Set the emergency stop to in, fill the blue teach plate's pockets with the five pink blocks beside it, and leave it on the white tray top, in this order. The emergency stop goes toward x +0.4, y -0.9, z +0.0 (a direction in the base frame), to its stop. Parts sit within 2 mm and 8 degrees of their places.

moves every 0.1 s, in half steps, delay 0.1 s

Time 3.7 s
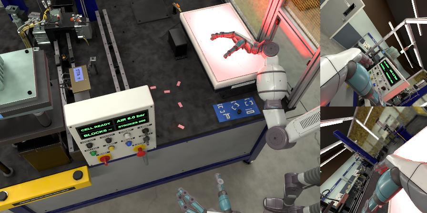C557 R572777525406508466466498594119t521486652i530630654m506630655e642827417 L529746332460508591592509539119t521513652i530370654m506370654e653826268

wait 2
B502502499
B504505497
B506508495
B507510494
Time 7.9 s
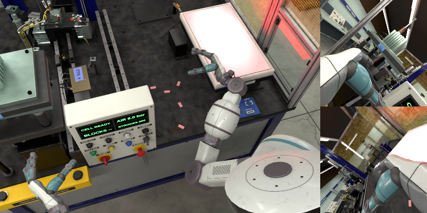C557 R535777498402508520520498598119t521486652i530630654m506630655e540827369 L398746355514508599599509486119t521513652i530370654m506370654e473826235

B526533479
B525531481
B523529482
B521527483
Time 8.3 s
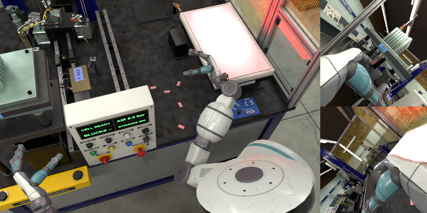C557 R531777496403508525525498597119t521486652i530630654m506630655e528827368 L387746361519508598598509481119t521513652i530370654m506370654e453826238

B520525483
B519523485
B517521486
B515520488
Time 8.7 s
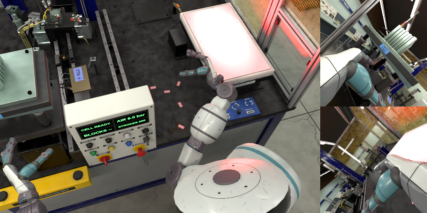C557 R527777495405508530530498595119t521486652i530630654m506630655e518827367 L376746368524508597597509476119t521513652i530370654m506370654e437826241

B514518489
B512515491
B510512492
B508510493
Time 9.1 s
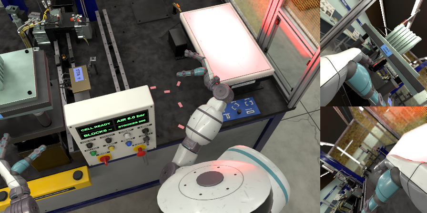C557 R524777495406508533533498595119t521486652i530630654m506630655e511827367 L369746372527508596596508473119t521513652i530370654m506370654e426826243

B506508495
B504506497
B502503498
hold
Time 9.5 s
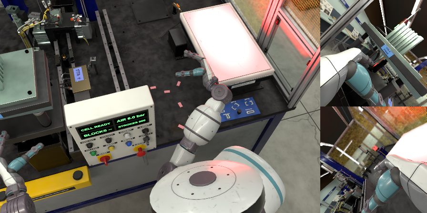C557 R523777495406508534534498594119t521486652i530630654m506630655e508827367 L367746374528508596595509472119t521513652i530370654m506370654e421826244

hold
hold
hold
hold
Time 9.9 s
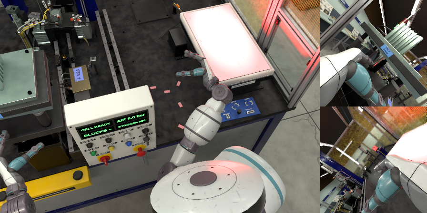C557 R524777495406508534534498594119t521486652i530630654m506630655e508827367 L367746374528508596595509471119t521513652i530370654m506370654e421826245

hold
hold
Ri502500500m501500500
Ri503500500m502500500
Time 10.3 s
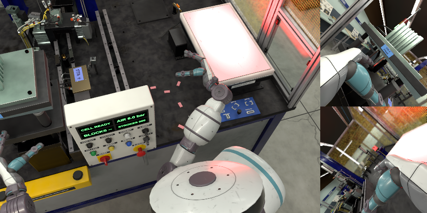C557 R523777495406508534534498594119t521486652i530630654m506630655e508827367 L367746374528508596595509471119t521513652i530370654m506370654e421826245

Ri503500500m503500500
hold
hold
hold
hold
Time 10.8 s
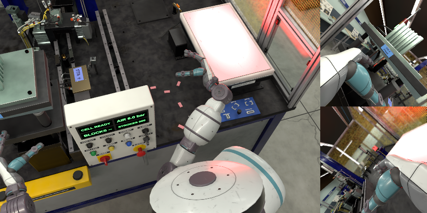C557 R523777495406508534534498594119t521486652i533629654m509630655e508827367 L367746374528508596595509471119t521513652i530370654m506370654e421826245

R503500501t500501500i500496501m500499500e513508499 L504502495501500502500t500499500i500501500m500501500
R506502499501498497500t500504501i500493501m500495500e529516497 L508506491500498504500t500496501i500504501m500505500
R512504498502498496500t500507501i500490501m500492500e543524498 L521516481502498508500i500505501
R519502496503496494500t500510501i501490500m500490500e555528499 L534522471502498512500t500494501i500507501m500505500
R527506494504494491500t500511501i501490500m500489500e575536498 L547534462504496519500t500493501i500506500m500505500
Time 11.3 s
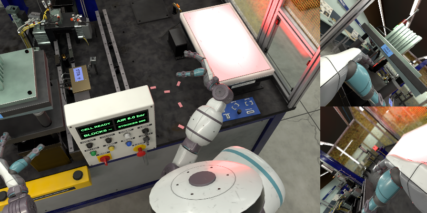C557 R524777494406509533533497594113t522490653i533622655m509626654e513829366 L369747372527509596595512472116t522511653i530374654m506374654e424827242

R533504490506494487500t500511500i500490500m500489500e596540498 L555534455505496525500t500494500i500504500m500505500
R539510487507494484500t500511500i500489500m500489500e611542492 L564544454504496528500t500496500i500504500m500505500
R540508486506496483500t500511500i500489500m500489500e616540489 L567544457506496531500t500496500i500504500m500505500
R541506483507496480500t500511500i500490500m500489500e622532488 L569544460505496534500t500495500i500504500m500505500
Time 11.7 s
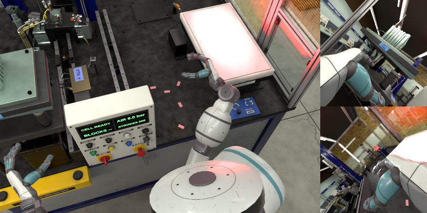C557 R530779493406517530529491595086t522504653i534608655m509612654e531837365 L379755363523510597593527476103t522503653i530381655m506380654e437832229

R543510482508496477500t500510500i500490500m500489500e626528483 L570548465505496536500i500504500m500505500
R544510480509496476500t500509500i500489500m500489500e631522480 L572546465504494539500t500496500i500504500m500505500
R547512478508496474500t500509500i500489500m500489500e637516477 L573548467502494540500t500496500i500504500m500505500
R551512476509498472500t500509500i500495500m500494500e652508471 L574548469503492542500t500496500i500504500m500505500
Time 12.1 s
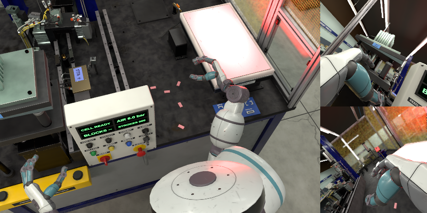C557 R539781489409530529524482595060t522517653i534595655m509598655e556843362 L393764356516511598584551481092t522498653i530386655m506386654e453832212

R555510475509498472500t500509500i500497500m500495500e667496466 L575548471504490546500t500496500i500504500m500505500
R556512473510498469500t500501499i500497499e661486463 L576550472502488547500t500496500i500504500m500505500
R556512473509498467500t501512497i499491498m500491498e623482469 L577550474501488550500t500496500i500504500m500505500
R555512471509498467500t500501500i500499500m500498500 L576548480501488550500t500496500i500504500m500505500
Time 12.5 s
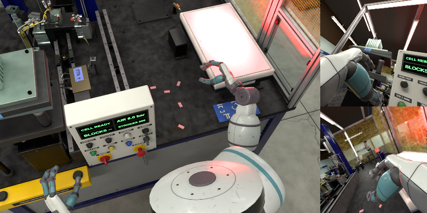C557 R549784484417547530518471594043t522526653i534589655m509590655e588843356 L407773349504513599565575488081t522493653i530391655m506392654e466827196

R555514471508498466500t500504500i500499500m500498500 L575550482501486550500t500496500i500504500m500505500
R557514470507498464500t499497501i500505501m500503501 L576548489501486550500t500496500i500504500m500505500
R559512471507498464500 L579546494499486551500t500496500i500505500m500505500
R558512469505498465500 L582544499499488551500t500496500i500504500m500505500
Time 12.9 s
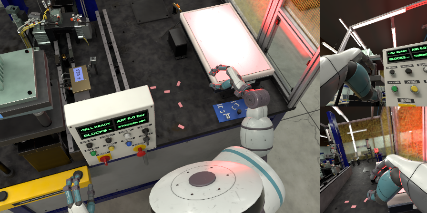C557 R561788478430564532509463592036t522529653i533586654m509587654e605839350 L422782345488510599536593495071t522489653i530396655m506398654e478823188

R558514469504496463500 L584544505500488548500t500496500i500505500m500505500
R557512470502496464500 L583542512500490548500t500496500i500505500m500505500
R556512473502496464500e561472477 L583540517500492548500t500496500i500505500m500505500
R554512474502496467500 L582536522501496546500t499496500i500505500m500505500
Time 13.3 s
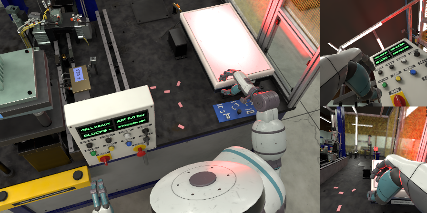C557 R574791471448578534497459591040t521528653i533588655m509588654e619834344 L438790345476503597503600497061t522484653i530402655m506404654e488823186

R550512474500494468500 L582536527501500541500t500496500i500506500m500505500
R549512477498494469500 L581534532501502538500t500496500i500506500m500505500
R547512478497494471500 L579532533501504538500t500496500i500506500m500505500
R545510481497494474500 L576532537501508538500t500495500i500506500m500505500
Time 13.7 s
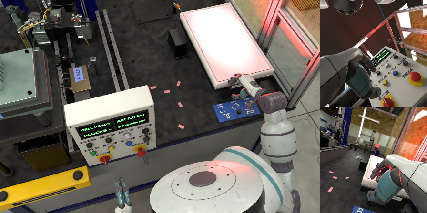C557 R585794466466588533484461591040t521528653i533588655m509588654e630828339 L455797349473494596473596498050t522480653i530409655m506410654e491824189

R543512482495492475500 L574534541500512537500t500495500i500506500m500505500
R539512484492492474500 L569536541498514533500t500495500i500506500m500505500
R538512485492492477500 L565536541496514533500t500495500i500506500m500505500
R532512488492492482500 L555534535495514528500t500495500i500506500m500505500
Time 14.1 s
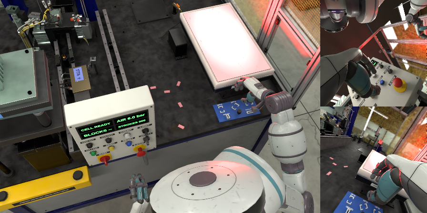C557 R593796462479593529475466590040t521528653i533588655m509588654e640821335 L469802356478487597452588501039t522475653i530415655m506416654e485828194

R527510491494494485500 L545528530495514524500t500495500i500506500m500505500
R518506495496496489500 L530520520496510516500t500495500i500506500m500505500
R510504497 L515514514497508511500t499494500i500506500m500505500
R503502498499498498500 L506508506t499494500i500506500m500505500
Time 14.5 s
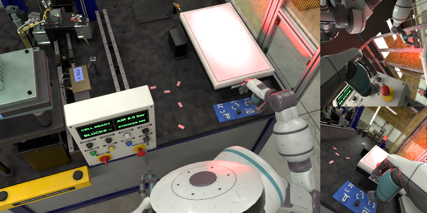C557 R600798460490597524466474591040t521528653i533588655m509588654e646816335 L480808362489485598437578504026t522469653i530423655m506422655e476830198

Lt500494500i500506500m500505500
R500500500 Lt500494500i500507500m500505500
Lt500494500i500507500m500505500
Lt500494500m500505500
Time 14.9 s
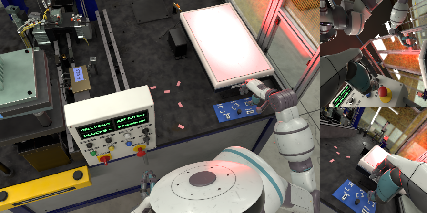C557 R601799460491597523465475590040t521528653i533588655m509588654e647815335 L481809363491486599435576505011t521461654i530431655m506429655e473830199

Lt500494500i500503499m500505500
R500500500 L496500509t500494500
L491498524t500494500
L484494544
